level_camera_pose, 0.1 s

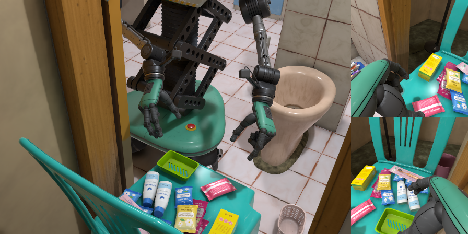R -13 687 857, 48 82 -32, -55 0 -84, 92, tips 15 -6 124, 24 100 125, 6 101 125, -10 40 66, -21 39 59. L 200 701 773, -55 79 -26, -43 0 90, 47, tips 15 -4 124, 15 -89 125, 6 -43 74, -10 -40 66, -21 -39 59. Camera 1260, 1 61 79, 100 -1 0
R497672464548582468445500416092t500500500i500500500m500500500r500500500l500500500 L550675443445579474457500590047t500500500i500500500m500500500r500500500l500500500

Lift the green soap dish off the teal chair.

R497675465549582469445501417092m500501500 L550678443445579474457499590047
